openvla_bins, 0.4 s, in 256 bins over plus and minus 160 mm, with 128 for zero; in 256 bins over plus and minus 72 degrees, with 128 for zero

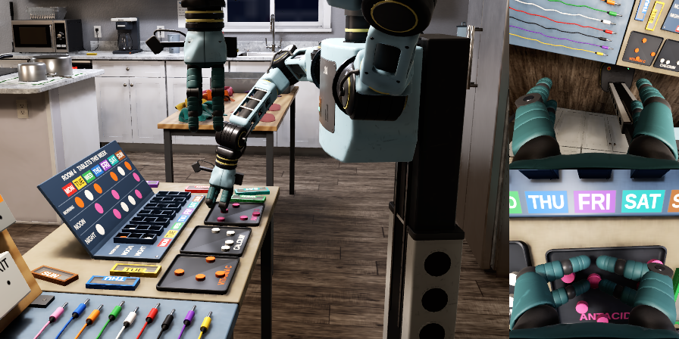R -105 116 1685, -20 94 29, 14 -26 95, 6, tips 19 -12 108, 19 10 107, -19 13 109, -19 -13 109. L -76 -87 975, 1 96 26, -4 -26 96, 112, tips 19 66 131, 19 -66 131, -19 -66 131, -19 66 131. Base. Camera 572, -1 -96 -26

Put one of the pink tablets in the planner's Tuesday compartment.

83 118 91 128 128 128 12 128 128 128 128 128 128 128 128 128 128 128 128 128 128 128 128 128 128 255 128 128 128 128 128 128 128 128 128 128 128 128 128 128 128
